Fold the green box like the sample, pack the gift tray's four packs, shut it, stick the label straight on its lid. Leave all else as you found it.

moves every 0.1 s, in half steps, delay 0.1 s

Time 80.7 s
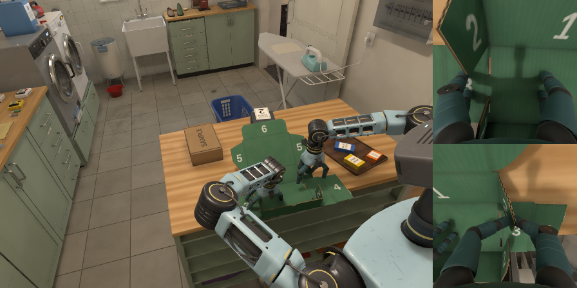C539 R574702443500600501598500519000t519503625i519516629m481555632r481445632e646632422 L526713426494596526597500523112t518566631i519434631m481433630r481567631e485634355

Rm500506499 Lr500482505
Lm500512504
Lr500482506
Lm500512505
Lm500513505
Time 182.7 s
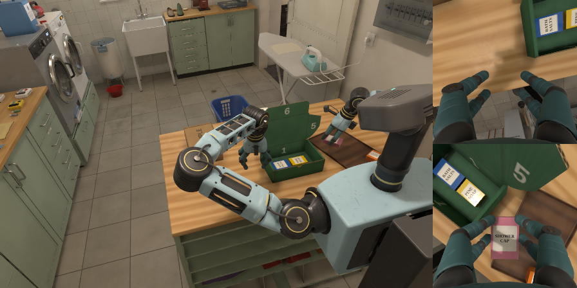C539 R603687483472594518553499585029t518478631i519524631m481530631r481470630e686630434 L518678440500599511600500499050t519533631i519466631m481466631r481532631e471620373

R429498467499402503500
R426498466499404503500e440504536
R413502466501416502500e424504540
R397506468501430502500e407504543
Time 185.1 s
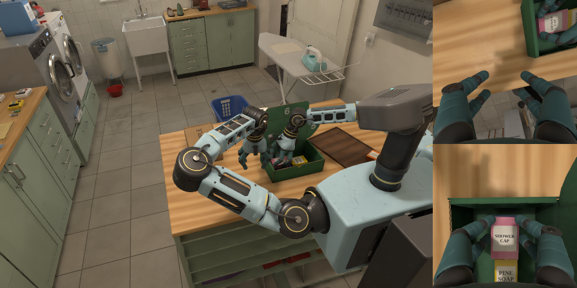C539 R547705470466594492477500597029t519478631i519524631m481530631r481470630e636640449 L518678440501599511600500498050t519533631i519466631m481466631r481532631e471620373

hold
hold
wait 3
R504498500
hold
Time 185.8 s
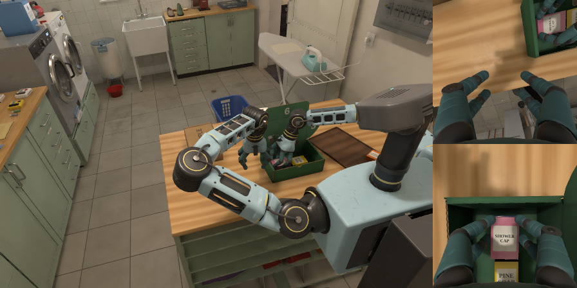C539 R547706470466594492477500597029t518478631i519524631m481530631r481470630e636640449 L518678440501599511600500499050t519533631i519466631m481466631r481532631e471620373

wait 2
Ri500484495
Rt500504499i500492498m500492499r500508499
Rt500491500i500506500m500503500r500497500
Rt500482501i500517500m500510501r500490501
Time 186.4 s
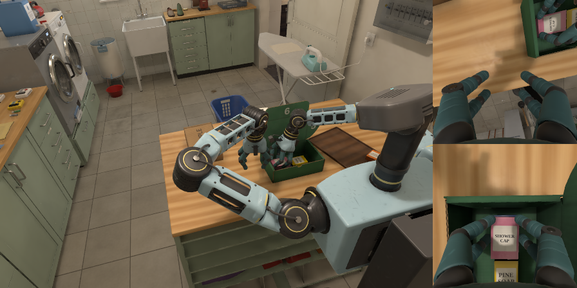C539 R547706470466594492477500597030t518477631i519523631m481531631r481469631e637640449 L518678440501599511600500498050t519533631i519466631m481466631r481532631e471620373

Rt500481500i500520500m500512500r500489500
Rt500488500i500514500
Rm500505500r500496500
Rm500501500
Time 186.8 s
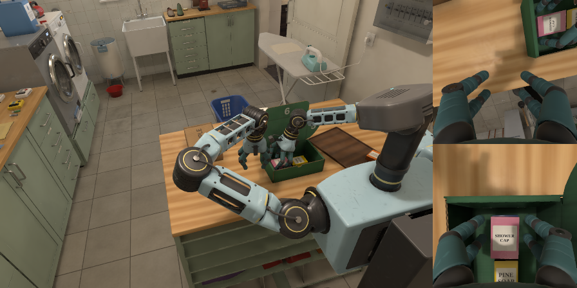C539 R547706470466594492477500597066t518459631i519541631m481542631r481459631e637640449 L518678440501599511600500498050t519533631i519466631m481466631r481532631e471620373

R503496498
R503478498
R506456499
R526428497501500497500
R552412499e545450495
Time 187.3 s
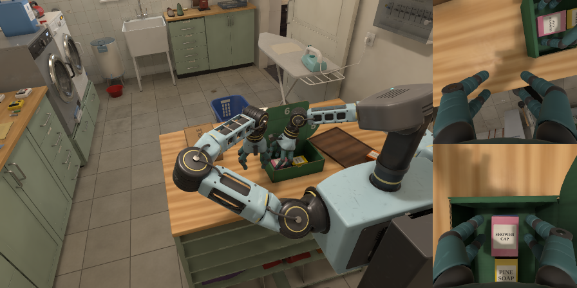C539 R547702471467594492477500597066t518459631i519541631m481542631r481458631e638638449 L518678440501599510600500499050t519533631i519466631m481466631r481532631e471620373

R598424503501500493500
R638446513501500490500
R665468520502500487500
R673480523502502487500
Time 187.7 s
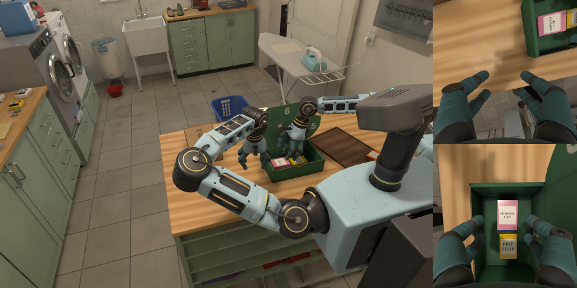C539 R563691472470595494477499597066t518459631i519541631m481542631r481458631e654631448 L518678440501599511600499498050t519533631i519466631m481466631r481532631e471620373

R660488520500520488500e618488469
R641496515500542491500
R619502512499566494500
R603508509498584497500
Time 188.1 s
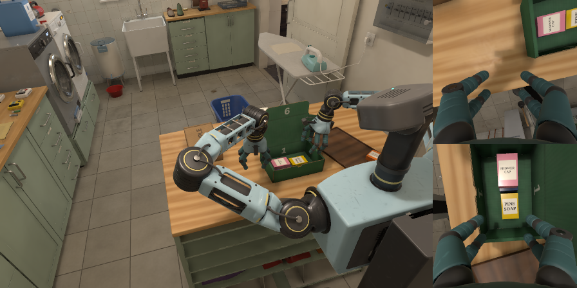C539 R588689475474597498490499600066t518459631i519541631m481542631r481458631e672630442 L518678440501599510600500498050t519533631i519466631m481466631r481532631e471620373

R596510508498592497500
R591512507499596498500
R591512507499596498500e558500461
R588512506500598500500e554502461
